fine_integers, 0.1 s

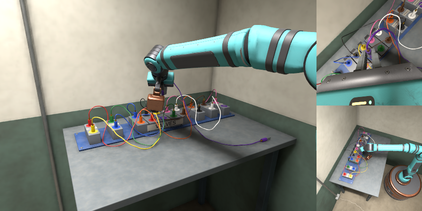R 825 19 196, 52 -42 -74, -62 -78 0, 14. Base. Camera 8 513 452, 82 -47 -32, -50 -87 0
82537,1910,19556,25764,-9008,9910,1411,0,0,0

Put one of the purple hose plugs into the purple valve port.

82749,1474,15502,25751,-8843,10134,4,1,6,1
